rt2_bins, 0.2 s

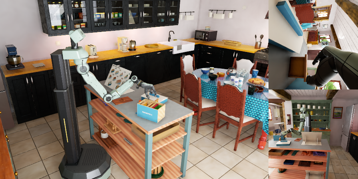R 748 38 129, 24 -74 -63, 97 15 19, 29, tips 20 22 149, 20 89 150, 8 53 90, -13 49 80. Base. Camera 554 -1878 1007, 1 92 -39, 100 -1 -1

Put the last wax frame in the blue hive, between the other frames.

0 136 122 138 148 133 88 202 128 128 128 128 128 128 128 128 128 128 128 128 128 128 128
